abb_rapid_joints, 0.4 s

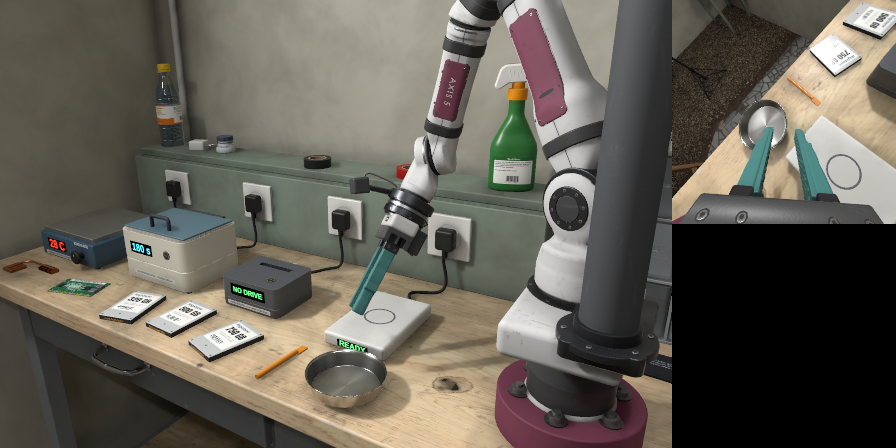R joints 26 23 139 52 46 50, 292 13 98, 23 52 -82, 59 -74 -31, 30. Camera -91 629 470, 53 -78 -33, -83 -56 -3
MoveAbsJ [25.9,23.2,138.6,52.4,45.7,50.0], vmax, fine, tool0;
g_MoveTo 30.1;

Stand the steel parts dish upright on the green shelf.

MoveAbsJ [23.2,30.6,138.3,62.9,42.3,40.5], vmax, fine, tool0;
